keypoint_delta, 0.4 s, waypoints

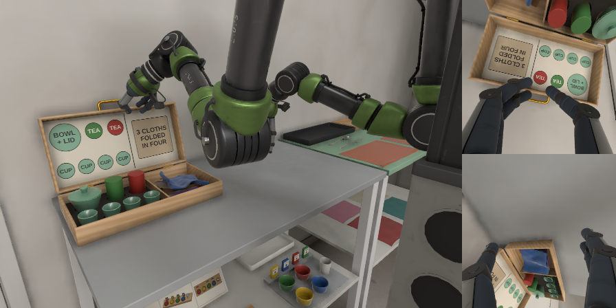R 77 257 923, -27 95 18, 44 29 -85, 126, tips 0 -75 145, 12 74 147, -12 74 147. L -285 147 860, -46 66 59, -72 11 -69, 21, tips 0 19 145, 12 -19 147, -12 -18 146. Base. Camera 1290, 0 32 95, 100 1 0

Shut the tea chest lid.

R529493502511505503507500499t500500500i500501499m500500500 L474487514506496513479470512t500500500i500500500m500500500 B500500500
